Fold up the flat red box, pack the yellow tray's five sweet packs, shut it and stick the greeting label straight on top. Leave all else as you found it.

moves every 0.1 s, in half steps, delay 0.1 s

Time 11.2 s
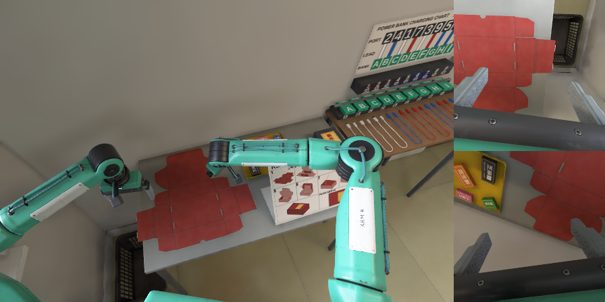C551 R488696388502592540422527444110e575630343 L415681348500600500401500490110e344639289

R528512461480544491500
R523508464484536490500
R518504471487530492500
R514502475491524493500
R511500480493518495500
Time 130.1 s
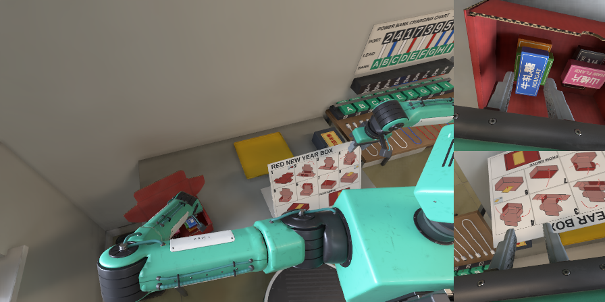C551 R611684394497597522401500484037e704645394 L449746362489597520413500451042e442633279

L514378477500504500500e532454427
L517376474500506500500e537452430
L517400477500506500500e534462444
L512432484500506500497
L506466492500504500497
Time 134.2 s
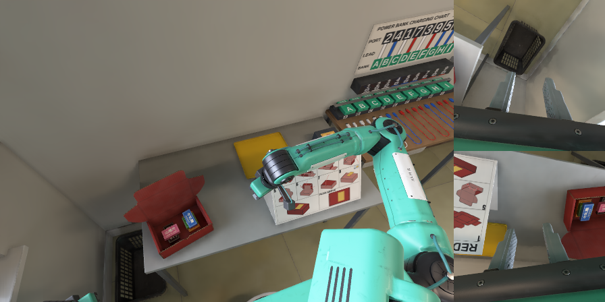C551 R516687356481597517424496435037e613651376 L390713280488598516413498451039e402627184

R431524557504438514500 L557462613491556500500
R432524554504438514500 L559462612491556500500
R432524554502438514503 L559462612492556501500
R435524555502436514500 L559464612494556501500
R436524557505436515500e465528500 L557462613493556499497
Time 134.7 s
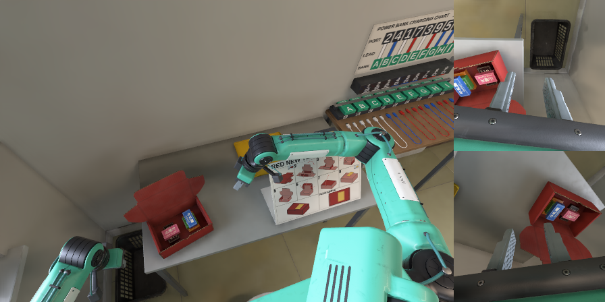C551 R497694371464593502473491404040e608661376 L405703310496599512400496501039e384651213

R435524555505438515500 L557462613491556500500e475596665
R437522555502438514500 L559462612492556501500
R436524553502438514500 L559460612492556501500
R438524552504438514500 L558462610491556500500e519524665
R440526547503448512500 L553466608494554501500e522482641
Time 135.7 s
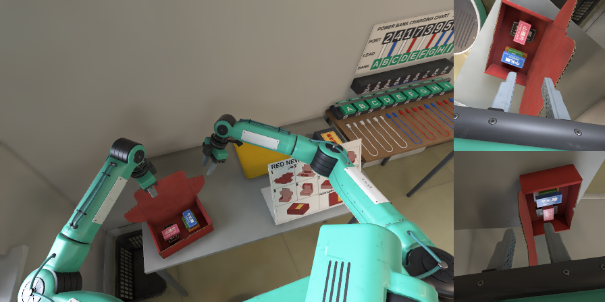C551 R466710394458586472550496413040e575671372 L424689364502600498441503580036e390657281

R491506504 L490500546500522500500
R500498500 L496498530500514500500
L499498512
L501498502501502502500
hold
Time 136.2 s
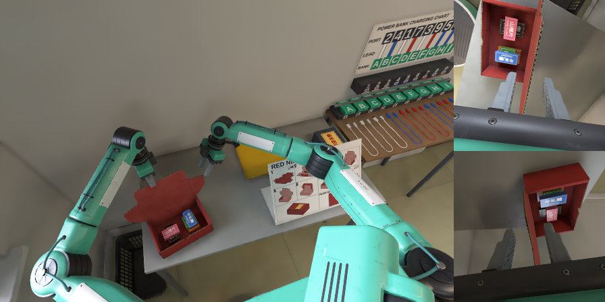C551 R465711395458587472549496413040e574671372 L423689371502600497451504587036e393657287

hold
R496508495 L503510497
R491518491 L503522497
R487530486503500501500 L503532497
R485536485 L502538495
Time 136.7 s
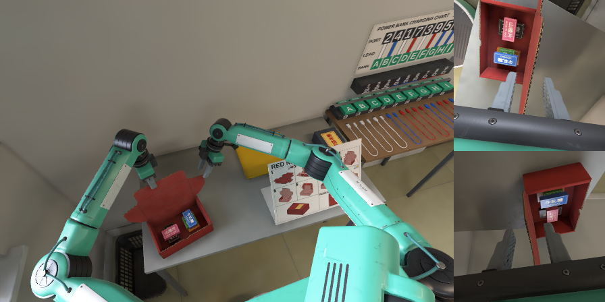C551 R463715393458587473549497413040e572673371 L423693371501600497451503587036e392659286

R485534485 L504536494503500501500
R489524490500500500460e484506489 L503526497503500501464
R495512494 L504514498
hold
hold
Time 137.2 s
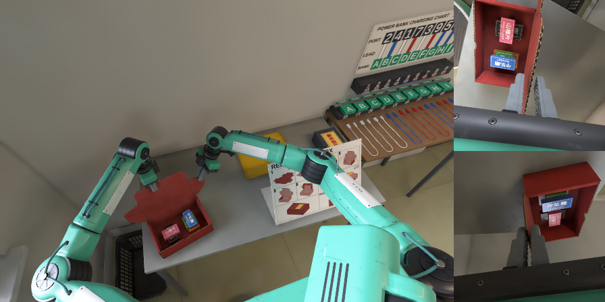C551 R460721391458587473549497413002e570675370 L423700371501600498451502587002e392661285

hold
R503500497 L505498496509500505500
L507498492517500510500
R505500496500500500500 L509500485530500517500
L510502483539500524500
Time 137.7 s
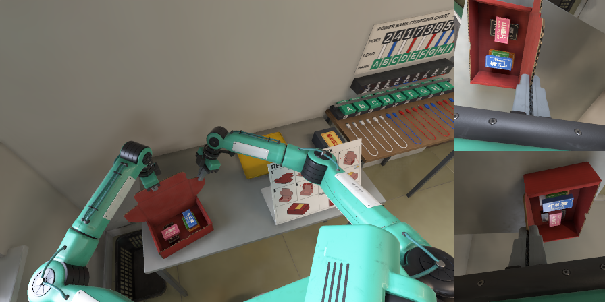C551 R460721391458587474549498413002e570676370 L423700369494599510451488587002e389661279

R503500497 L512504482547500527500
L512506482548500529500
L512510482548500529500
L512512482548500529500
L511514484548500529500
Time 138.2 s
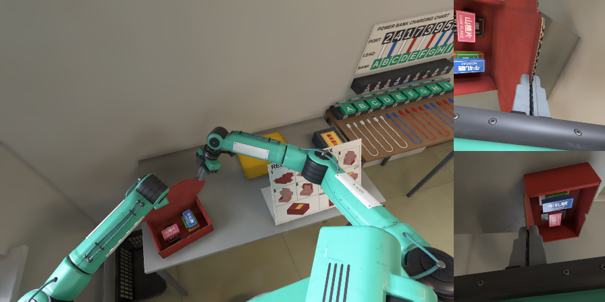C551 R460721391458587474549498413002e570676370 L426702364471581551460441570002e384665264

L510516487548500529500
L510518487548500529500
L509520490548500529500
L507520492548500529500
L507522492548500529500e507542492
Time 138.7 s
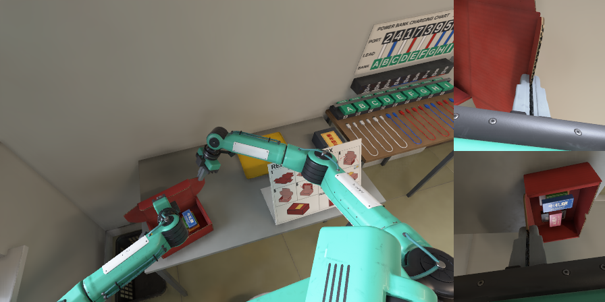C551 R460721391457587474549498413002e570676370 L428706361455540580480408534002e384675255

L506522495545500528500
L505522498545500528500
L504524498546500530500
L502524499548500529500
L501522502545500528500
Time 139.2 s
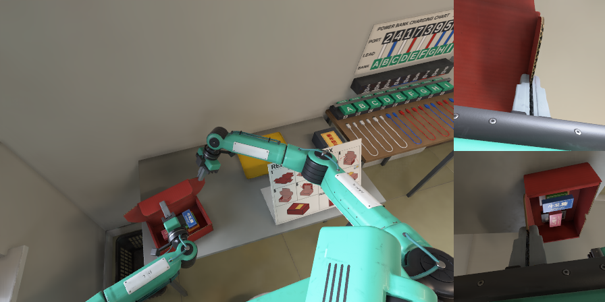C551 R460721391458587474549498413002e570676370 L428712360451488586505401489002e389688255

L502520504542500525500e524544529
L503516503533500520500
L505512502522500514518
hold
L504504498502500504500
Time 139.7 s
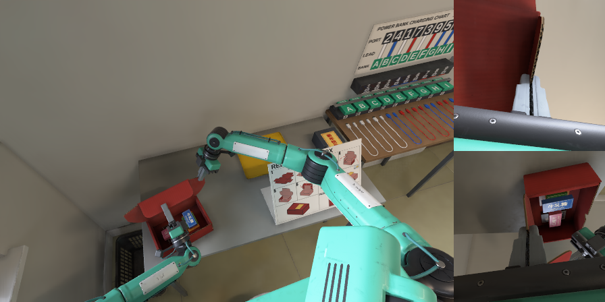C551 R460721391458587474549498413002e570676370 L428716361455459579520409464020e393696260

hold
L503502497500500500504
L507506490
L510510478497500499500
L506514460491502495500
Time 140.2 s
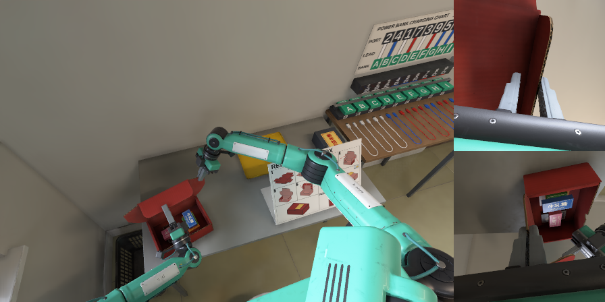C551 R460721391458587474549498413002e570676370 L429717359455459579520409464024e393697259

L493516444486504489504
L458508436473508479500
L426494437463512471503e450392393
L412486441456514465500
L415486448454514461500
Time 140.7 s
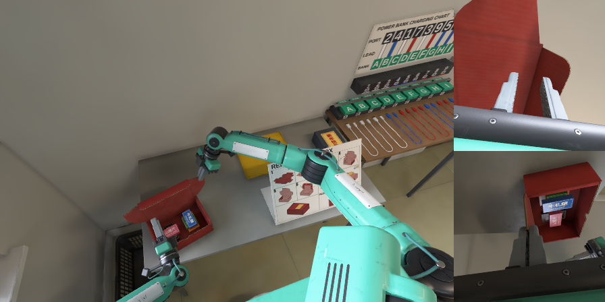C551 R460721391458587474549498413002e570676370 L416718344457491590498401489031e384677236

L430488466452516460500
L444488483452516460505
L458488495458514464500
L468488497465512470500
L472490497466510473500
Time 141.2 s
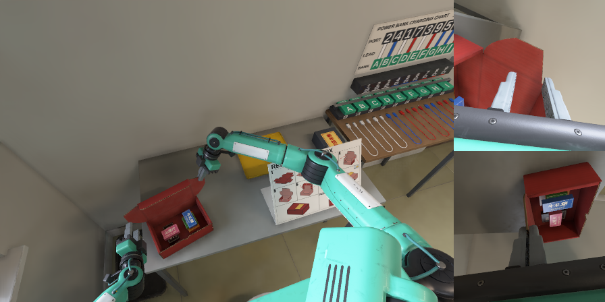C551 R460721391457587474549498413002e570676370 L401716340474539589467410530036e385654212

L477490497472510476500
L482490499475508478500
L481492497476506480503
L483492497476508480500
L481492497476508480500
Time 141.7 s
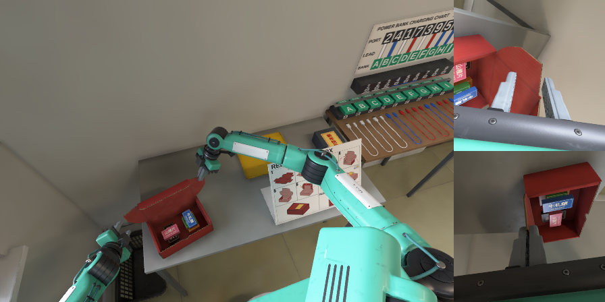C551 R460721391458587474549498413002e570676370 L395713339491562578454428552039e386650209

L481492497473508479500
L484490498472510477500
L485490505471510474500
L486492517461512467500
L492496532454516461500
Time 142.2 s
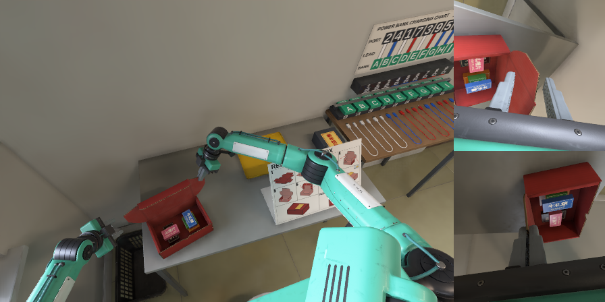C551 R460721391458587474549498413002e570676370 L389712341513581557447457573039e384654216

L501496546452516460500e482550635
L504496549455514463500e490540640
L507494541465512472500
L506498524477508482500
L504498509
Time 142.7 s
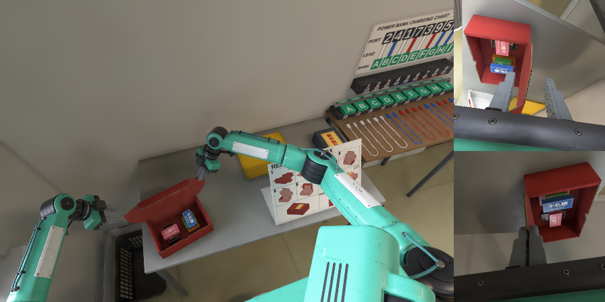C551 R460721392458587474549498413002e570676370 L389711351544587524451501587039e381663245

L503496501497500499500
hold
L502498499
hold
L504502500
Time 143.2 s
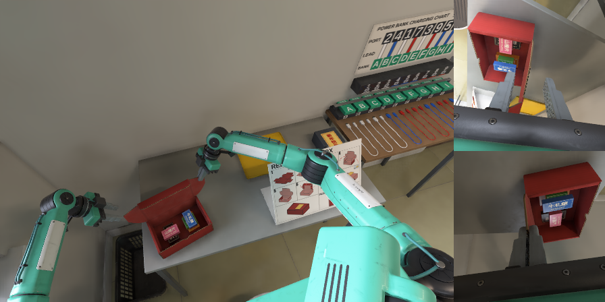C551 R460721391458587474549498413002e570676370 L389711352545587523451503587039e382664247

L510512502
L515522504501498502500
L520532506
L521536508503498501500
L521532508503498501500
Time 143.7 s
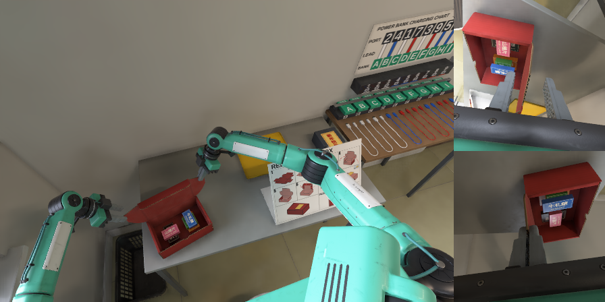C551 R460721391458587474549498413002e570676370 L393718353544587524450502586039e382666247

L515520504503498501461
L509510500
hold
hold
R505500496498504501500 L504496498500496500500
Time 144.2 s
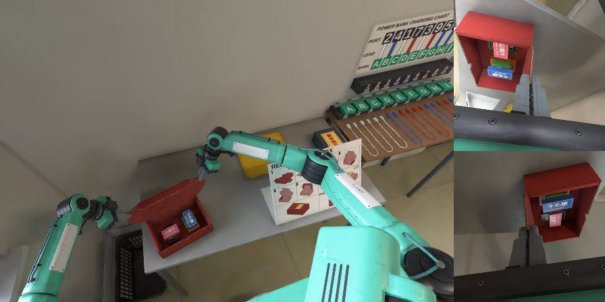C551 R460721391458587474549498413002e570676370 L394721354543587525449501586002e382667247

R506500493498514501500 L505496498501486502500
R505500487501526502500 L509496491501472502500
R507498482503542501500 L514496487501458502500
R506498475503554501500 L519496483501446502500
R506498473501560502500 L521496484501440502500
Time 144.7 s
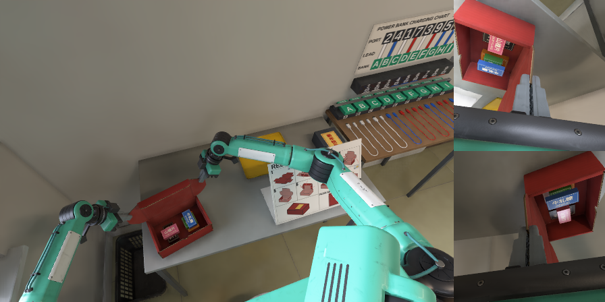C551 R461721388451587489521500402002e579677372 L396721352534587537426500567002e381664238

R503498472500560500500e516490506 L522496486500440500500
R499498474500560500500 L523498488500440500500
R497500473500562500500 L524498489502440499500
R497500473503562501500 L526498490503440501500
R498502470504560505500 L528500490505440502500
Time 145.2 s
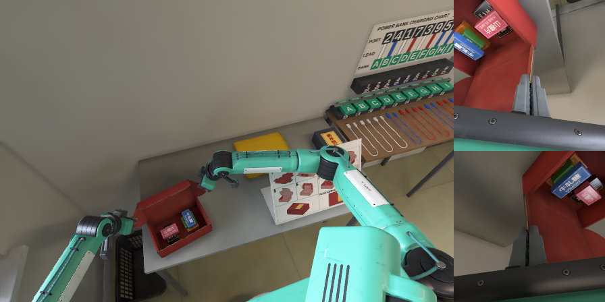C551 R461721382452586519465501406002e581676372 L402721349508586551402499518002e382661230

R496504471505560506500 L530502489510440502500
R495506469509560509500 L530504489512442501500
R497508469512558512500e454520481 L530506489516444502500e498512521
R498512466516554517500e455526478 L531512486521446504500
R502516466521550521500e460538474 L533516481529450507500
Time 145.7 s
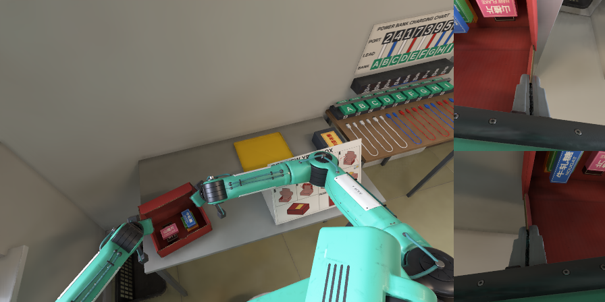C551 R459723374462578550422502437002e571680369 L410723346477577559406498465002e382664232

R506524464527542527500e468548473 L531522477537458510500
R512534464535532530500e479552472 L527530473544472515500
R517540464543520531500e488554473 L524536470548484520500
R520546467547510532500e493552475 L521542469548492524500
R523550472549504531500e494552472 L518546472549496526500
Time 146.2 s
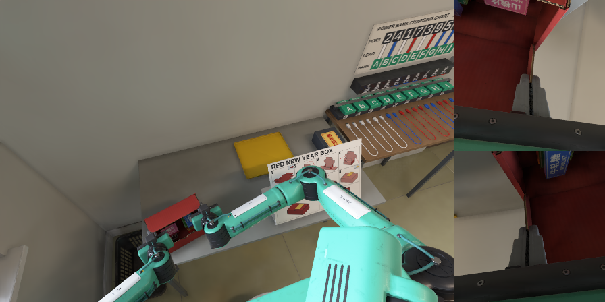C551 R461731365459544580410495457002e566693362 L416732339452543577416504445002e384676233

R520554476551502530500e488552468 L515550476549498526500
R515552480547502527500e482550464 L513548479545500526500
R513542485538502522500e483542466 L510538483535500519500
R510526489526502515516 L508524488523500512516
R508512494 L504510494510500507500
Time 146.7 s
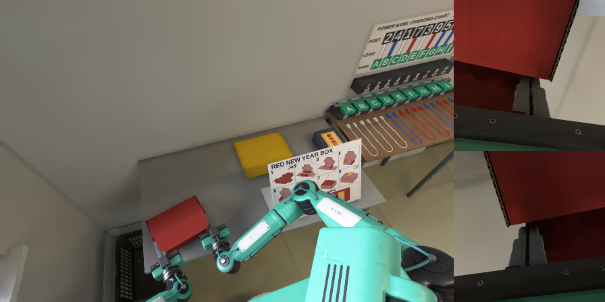C551 R464743360454504589411493455014e563704354 L419743335447503585415507447008e389692236

R508504494504500500510 L506502493500502504517
R515498485503498497500 L510498483497504503500
R521498473504496494500 L515498469496504506500
R526498464505494491500e507496506 L518498461494506507500
R525498467505496491500e505494506 L519498463494506507500
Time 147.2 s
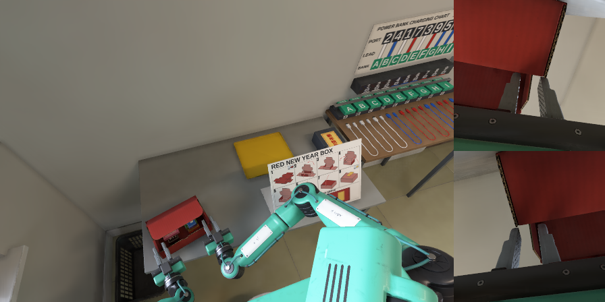C551 R468743355452502588412498452024e564704355 L421744329450502587413502450025e389691233

R515496480 L512498477
hold
hold
hold
hold
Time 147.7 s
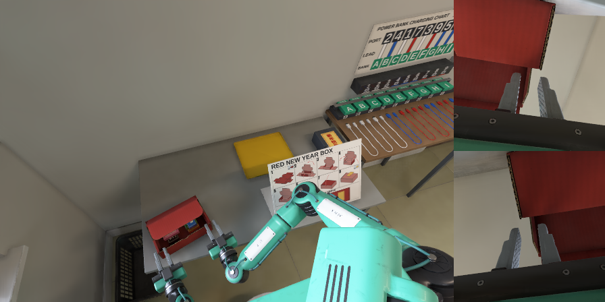C551 R469743352452502587413500452024e564704355 L422744326451502587413500451025e388690231

R504498498 L486492493495500498500
R501498497500498500500 L465488485489500494500
R497492493500494491500 L437480476480498489500
R491484484501490478500 L415478472471498484506
R484474474503482462500e486452524 L412480485462500480500
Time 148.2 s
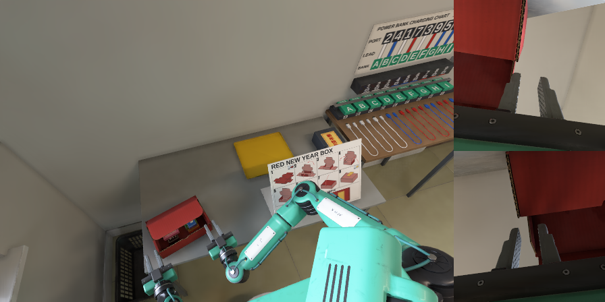C551 R468742351448505585415507448024e564702356 L410741322451518585413500451026e385674223

R478468466502476451497e479434527 L422490502458500475510
R478466466502474446500e477428526 L443498523455498474500
R479468468503476448500e474430520 L459506540454498475500
R480470470503478453500e473434514 L471510548455498474505
R482470469501478453500e471434509 L473510547455498474500
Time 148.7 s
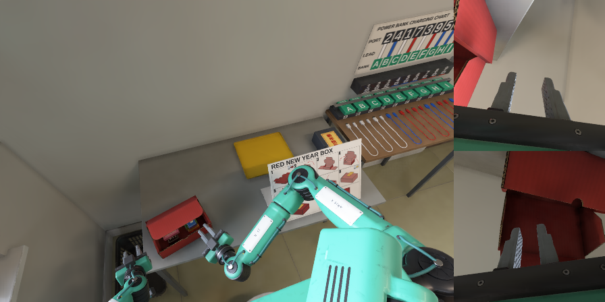C551 R462734343439530573440543433021e558684362 L395741329460560569413499450041e383661218

R483472468501478453500e472434506 L474510545455500474505
R484466470503478453500e471430504 L475510546453500473500
R482460471502476451500e466426498 L474510549450498472500
R482452480502476446504e469410499 L474510553447498469509
R484438488503474442500 L473508556444500468500
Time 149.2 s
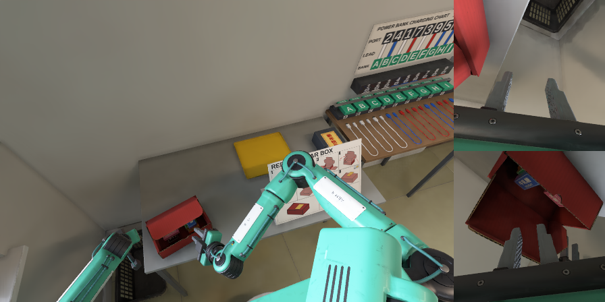C551 R457725335444556562480563425025e550664363 L386744343479591535413499450055e382668235

R482430495502472440504 L484512558443500466521e513536641
R484426498503472442500 L502518558441498465500e528536661
R483436512502476451516 L523522562444498468504e545536668
R478454529501484462500 L545526561451500474500
R474472545501488473516 L569524557463500481500
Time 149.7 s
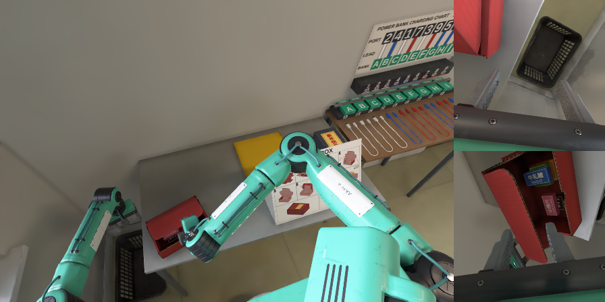C551 R451709338463577552528563427045e545641360 L388750360509599486413501450080e390677275

R471484552501492482500 L588520550478500490500
R472492554501494488511 L592514540490500498500
R474496549502496490500 L586510530
R481502535501496493500 L568506515500500500500e519508527
R488508518 L547504503
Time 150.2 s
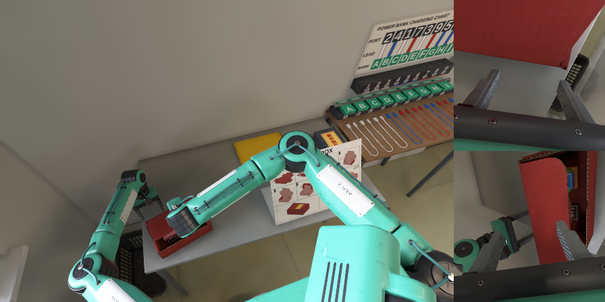C551 R443707351471581551540559430072e543641358 L410754370513596476413500451080e400682291

R498512505 L529500496
R502514499502500499500 L519498494
R505522498 L511496495
R506530495500500500500
R507536492 L504498498
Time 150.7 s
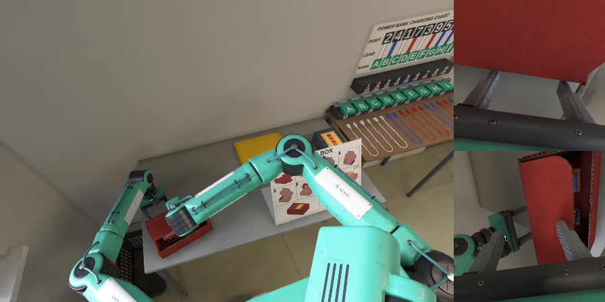C551 R443713351471581551540559430072e542644358 L414754369513596476413500450080e400682291

R507540492
R506540493e491518495
R504540498e491522495
R501540502e491526495
R499540507
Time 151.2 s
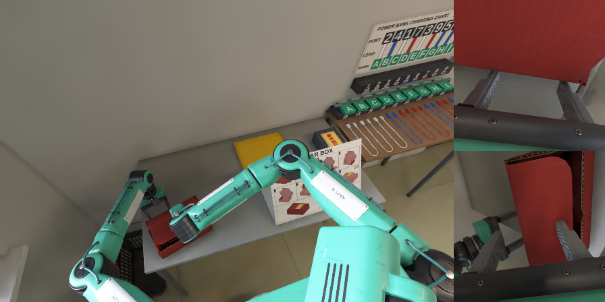C551 R444724350471581551540559430072e541650358 L414754369514596476413500450080e400682290

R497532508 L502498499
R499526507
R500518504497500499492
R504514498494500496500
R506514493489500494485
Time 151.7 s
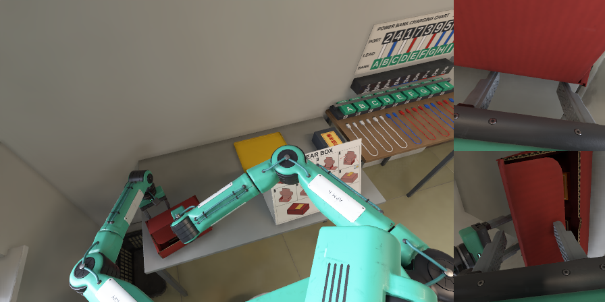C551 R443731351472583549541556428064e540654357 L414754369514596476413500450080e400682291

R507518490485500491500
R507524490489500494497
R507528492497500499500
R507532492503500503500
R507534492
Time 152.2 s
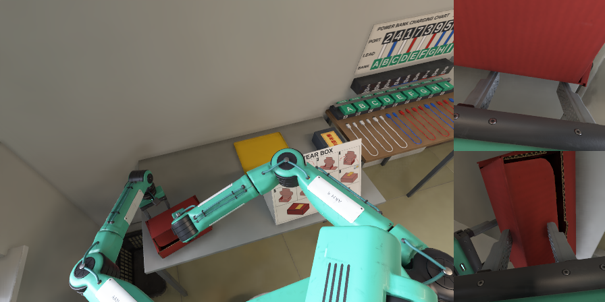C551 R444737349475586543543550425048e541659357 L414754369514596476413500450080e400682291

R506532495500500500500
R506528495e496514495
R505518498499500498500
R504508498
hold
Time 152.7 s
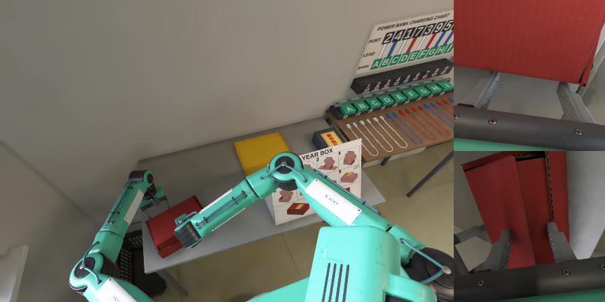C551 R445742348475587543543550425048e540661356 L414754369514596476413500450080e400682291

hold
R503500501
hold
R504498498500500500505
R506490495
R511478491 L502494499
R520458487499500503500 L501480502
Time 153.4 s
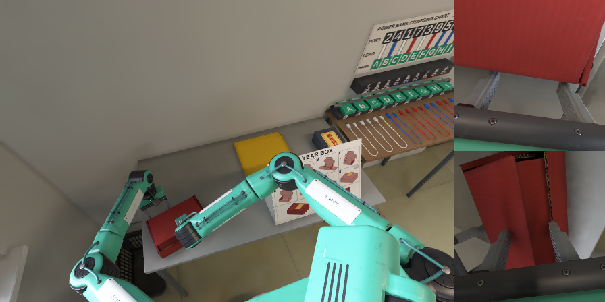C551 R446742347475587543543550425053e540660357 L414754369514596476413500450080e400682290

R533444492501502506500 L502464504500500500496
R550434515502502514500 L510446502503500501500
R567432542505500522497 L522436495506500504491
R579430563506502528500e614458559 L539440478510500507500
R585430574507502530500e627462553 L553450461512500508500
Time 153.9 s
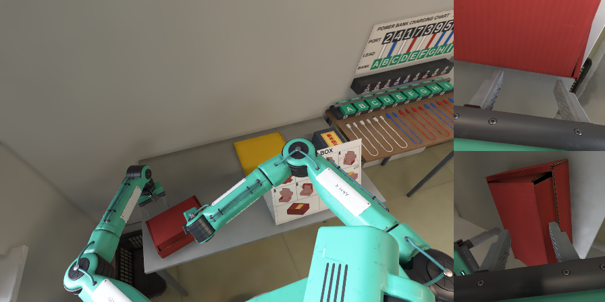C551 R457726352465582545536557426050e559650368 L416743369512597479413500450071e396678287

R587430577508502532500e639472547 L563464454515500509500e474486457
R588430579507502530495e648482537 L564478456517500508500
R591432582505502526500e644480523 L563498465517500508500
R597436584505504520496 L559520469515500509500
R601438589500504511500 L540532478512500508500
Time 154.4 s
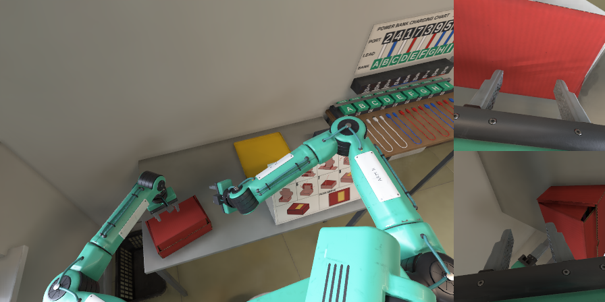C551 R481708373446567551518568429041e598643377 L432737359504600493413500450071e391676277

R604442590498506505495e635464488 L522544481509500505500
R604440591498506501500e624458478 L509542490505500502500
R605444589497506499500e616460470 L505538491505500502500
R611448586e613468463 L504530494
R617454581498504501500e614476456 L502520495
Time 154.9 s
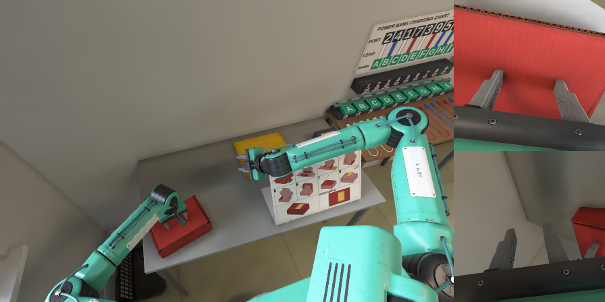C551 R508693397446566552513568427036e632633370 L436747356500600501413500450071e391680274

R627466568500504500500e613490449
R634478559e613502443 L503506497
R638488550503502501500e611510435
R642492544504502500500e608516428
R645492540504500500500e597522424
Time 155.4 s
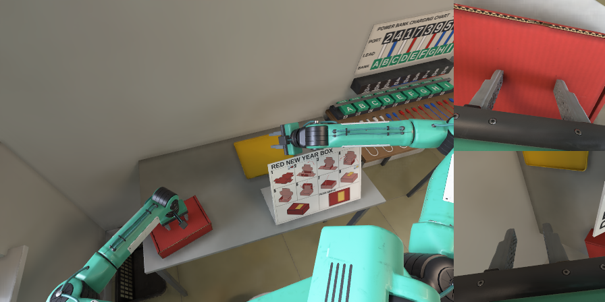C551 R543686414447565554511568428036e662634353 L436748355500600501413500450070e391681274

R643494541e591522420
R644494543504500500500e576530424
R641494542504500500500e566532427
R638498539507498501500e555534432
R635500538510496502500e548536435
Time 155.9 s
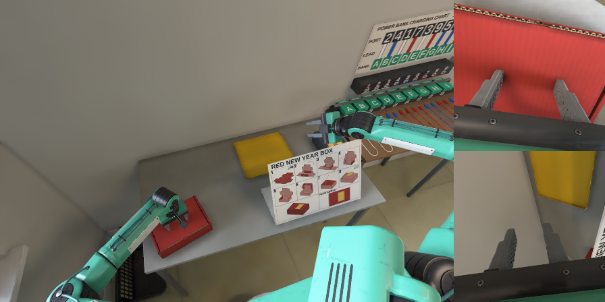C551 R581685425447563556511571430036e683642332 L436748355500600501414500450070e391681274

R633502537512494501500e536532444
R630504536512494501500
R630504536513494501500
R630504536513494501500
R625506534513494501500
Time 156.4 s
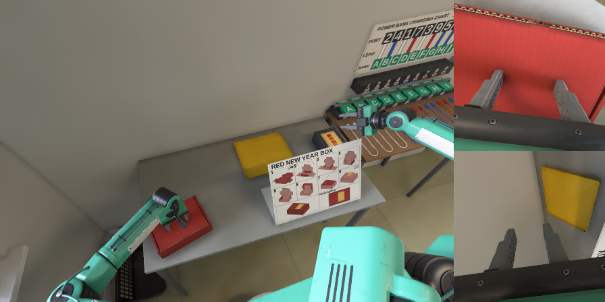C551 R617686436442556559513578439036e691650319 L436748355500600501414500450070e391681274

R617512531514494502500 L501506497
R593530526514496502500
R565550519514496502500
R535572510514498502500
R516582506514500502500
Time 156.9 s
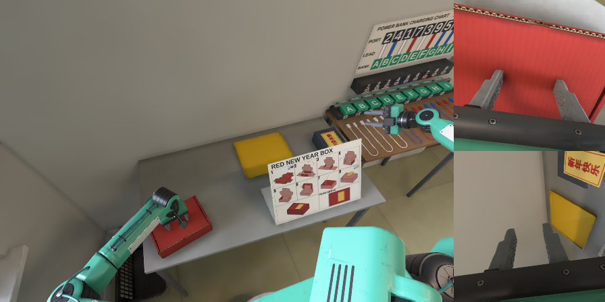C551 R642695443438547563513585449036e692653318 L436748355500600501414500450070e391681274

R503562501512502501500
R499532498507502501500
R499514498504500500500
R501514497
R499516498503500501500
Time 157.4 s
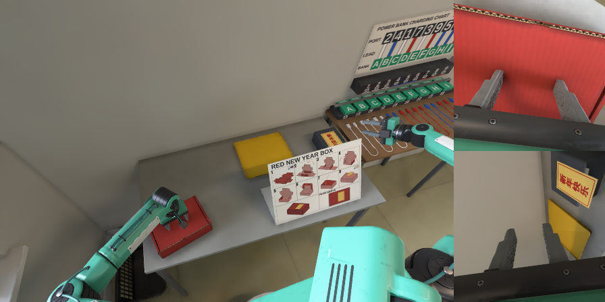C551 R643708444438541566511589456036e691656319 L436748355500600501414500450070e391681274

R498514501504500500500
R500518500
R499516498503500501500
R499514498503500501500
R501520497504500500500
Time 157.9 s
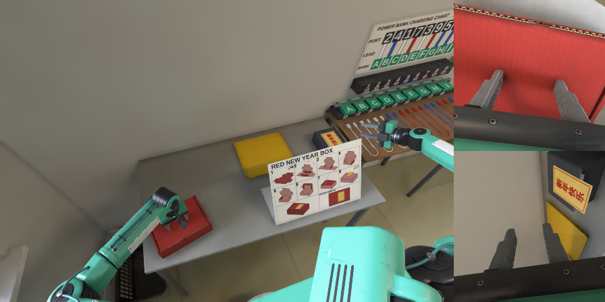C551 R643713444437539567511590458036e691662319 L436748355500600501414500450070e391681274

R502524499505500502500
R502524499
R500510500503500501500
hold
hold
